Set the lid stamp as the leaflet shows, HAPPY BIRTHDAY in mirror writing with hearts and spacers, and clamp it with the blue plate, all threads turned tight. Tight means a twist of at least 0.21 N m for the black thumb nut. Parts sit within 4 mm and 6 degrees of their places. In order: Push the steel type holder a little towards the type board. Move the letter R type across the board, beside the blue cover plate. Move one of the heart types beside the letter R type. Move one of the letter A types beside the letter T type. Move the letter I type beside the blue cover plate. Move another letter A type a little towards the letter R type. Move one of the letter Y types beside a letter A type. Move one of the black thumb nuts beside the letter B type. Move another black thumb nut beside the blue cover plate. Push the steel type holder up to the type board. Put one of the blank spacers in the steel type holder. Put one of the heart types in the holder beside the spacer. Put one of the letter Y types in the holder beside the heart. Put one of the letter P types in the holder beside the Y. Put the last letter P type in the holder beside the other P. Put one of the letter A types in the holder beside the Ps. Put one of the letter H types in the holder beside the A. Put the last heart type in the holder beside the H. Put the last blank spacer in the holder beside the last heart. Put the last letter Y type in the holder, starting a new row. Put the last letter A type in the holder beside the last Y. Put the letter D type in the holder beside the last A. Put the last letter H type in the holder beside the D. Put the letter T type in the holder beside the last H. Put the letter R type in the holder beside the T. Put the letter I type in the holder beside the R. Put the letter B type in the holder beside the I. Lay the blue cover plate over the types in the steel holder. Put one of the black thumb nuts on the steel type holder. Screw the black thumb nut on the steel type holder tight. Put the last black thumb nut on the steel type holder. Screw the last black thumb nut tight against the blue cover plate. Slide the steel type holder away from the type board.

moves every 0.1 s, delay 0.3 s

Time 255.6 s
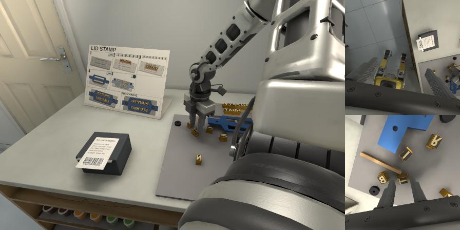C535 R519597362500600500554500416033e547486325 L428505288500600500558500581110e441475221 E445535

R500504501500501500479
hold
R500500500500500500500
hold
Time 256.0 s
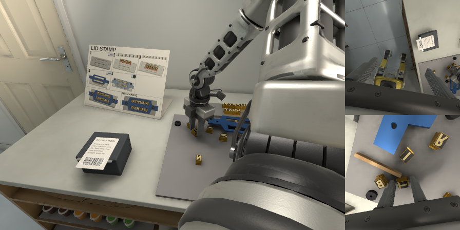C535 R519601361500600500553500415033e546489328 L428505288500600500558500581110e441475221 E445535

R500499500
R500491500
R500482500
R501477500
R504477502500501500500e514494487
R515481508500505500500e521500489
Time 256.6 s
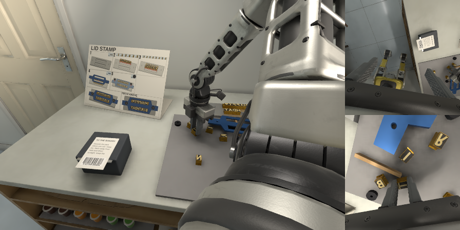C535 R519600361500600500553500415021e547488327 L428505288500600500558500581110e441475221 E445535

R527488515500509500500
R540494522500514500500
R550498527500517500500
R556500530500519500500
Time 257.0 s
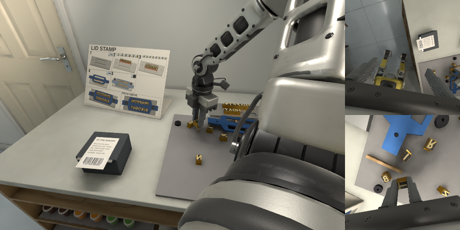C535 R520591362500600500552500415021e553485322 L428505288500600500558500581110e441475221 E445535

R558501531500519499500
R558500532500519499500
R557500531500519499500
R554501529500519499500
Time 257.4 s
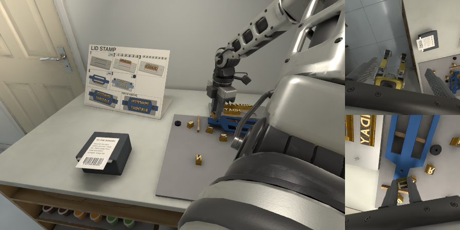C535 R539589372499600500532500405021e561490320 L428505288500600500558500581110e441475221 E445535

R548503526501517500500
R535507520501512500500
R522510512501507499500
R511514506500503499500
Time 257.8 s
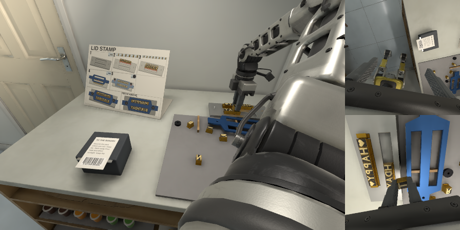C535 R564589385500600499504499400021e567499324 L428505288500600500558500581110e441475221 E445535

R503515502
R500514500
R500510500
hold
